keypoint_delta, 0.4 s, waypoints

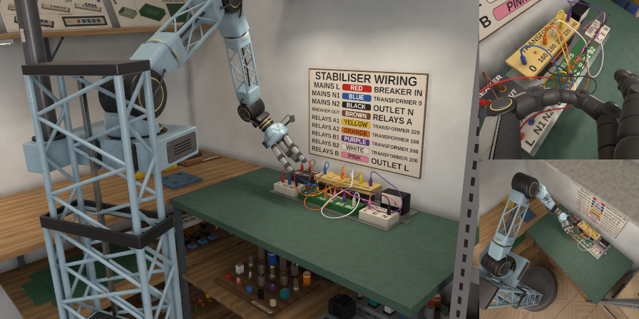R 210 509 1644, 65 70 -29, -28 -14 -95, 0, tips 0 -10 158, 30 94 176, 0 7 161, -30 95 176. Camera 1505, -1 29 96, 100 5 0

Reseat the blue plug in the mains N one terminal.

R551479445501500499501500499t500504497i500491503m500493495r500490504
